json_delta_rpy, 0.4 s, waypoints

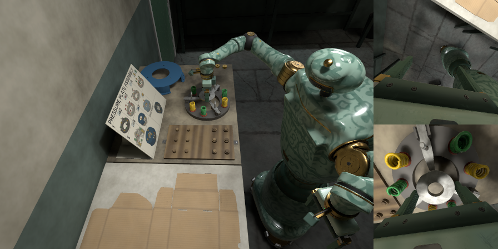R 459 -404 69, 0 0 -100, -21 -98 0, 90. L 284 378 221, 0 0 -100, 0 -100 0, 110. Base. Camera 633 543 925, -3 -66 -75, -99 14 -8

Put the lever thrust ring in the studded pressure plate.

{"right": {"position": {"x": -1.2, "y": -0.1, "z": -9.2}, "rotation": {"roll": -0.1, "pitch": 0.1, "yaw": -0.3}, "grip": 0.73}, "left": {"position": {"x": -0.1, "y": 0.3, "z": -0.1}}, "base": {"forward": 0.0, "left": 0.1, "turn_left": 0.0}}
